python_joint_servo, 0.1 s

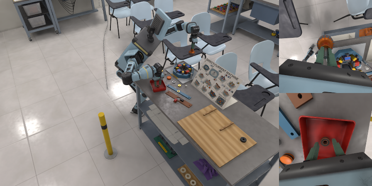R joints 145 81 -100 133 -82 94 86, 382 -353 30, 0 0 -100, -56 -83 0, 44. L joints 151 33 -91 82 109 -104 84, 569 197 186, 0 -1 -100, 54 -84 1, 12. Torso joints 253. Base. Camera 956 -1867 1395, -34 66 -67, 91 42 -4
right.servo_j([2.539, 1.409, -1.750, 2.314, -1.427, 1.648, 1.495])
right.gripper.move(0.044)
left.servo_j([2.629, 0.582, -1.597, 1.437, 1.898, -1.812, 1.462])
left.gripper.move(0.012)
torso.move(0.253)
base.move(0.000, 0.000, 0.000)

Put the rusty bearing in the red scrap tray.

right.servo_j([2.570, 1.395, -1.706, 2.296, -1.373, 1.697, 1.499])
left.servo_j([2.636, 0.579, -1.593, 1.431, 1.903, -1.820, 1.461])
left.gripper.move(0.000)
